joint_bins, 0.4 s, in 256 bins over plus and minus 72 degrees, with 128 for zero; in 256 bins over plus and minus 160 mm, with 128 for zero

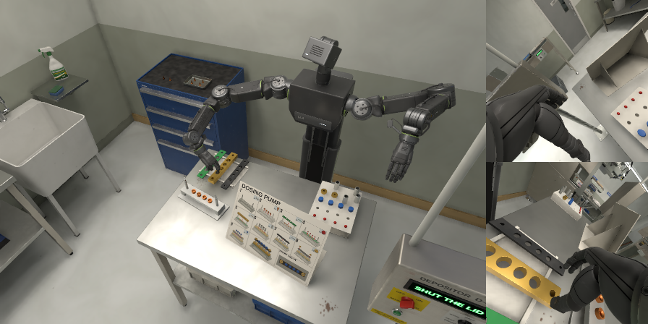R joints 69 66 -83 71 125 -73 -89, 495 -383 1000, -1 1 -100, 10 99 1, 51, tips 13 7 104, 20 71 105, 6 71 105, -9 34 55, -18 33 49. L joints 37 117 -17 118 108 -64 20, 393 411 1303, 0 0 -100, -100 0 0, 81, tips 13 10 103, 18 -89 104, 3 -90 105, -11 -90 102, -24 -88 86. Torso joints 838. Base. Camera 1335 381 2197, -57 -39 -72, -51 86 -5

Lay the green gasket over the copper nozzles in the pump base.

128 128 128 128 128 128 128 163 128 128 128 128 128 128 128 128 128 128 128 128 128 128 128 128 128 128 128 128 128 128 255 128 128 128 128 128 128 128 128 128 128 128 128 128 128 128 128 129 110 113
